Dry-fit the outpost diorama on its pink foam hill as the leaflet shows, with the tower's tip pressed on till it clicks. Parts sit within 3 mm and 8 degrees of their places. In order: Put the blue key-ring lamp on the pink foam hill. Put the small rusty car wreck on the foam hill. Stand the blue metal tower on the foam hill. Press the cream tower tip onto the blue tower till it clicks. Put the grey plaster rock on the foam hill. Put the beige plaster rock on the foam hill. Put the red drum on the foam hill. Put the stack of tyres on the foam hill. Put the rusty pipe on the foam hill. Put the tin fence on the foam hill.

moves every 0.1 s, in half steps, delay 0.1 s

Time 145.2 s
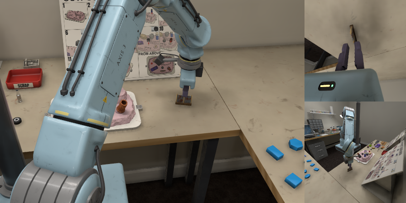C538 R531650455500600500511500599016e491548404

R502530499
R501520498
hold
hold
hold
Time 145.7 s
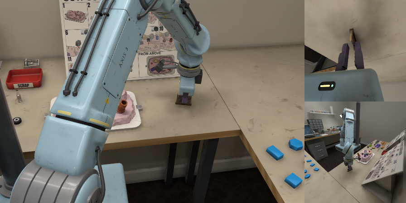C538 R531655454500600500511500599016e493551406

R501500502500500500493
hold
R500500500
hold
hold
hold
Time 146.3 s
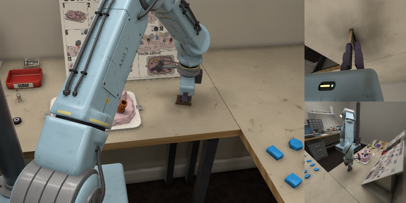C538 R531655454500600500511500599007e493551406

R500500500500500500492
hold
hold
hold
hold
hold
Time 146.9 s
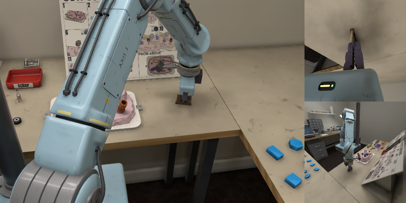C538 R531655454500600500511500599002e493551406

hold
hold
R500486500
R499470498
R495458497500498500500
R491458498500496500500
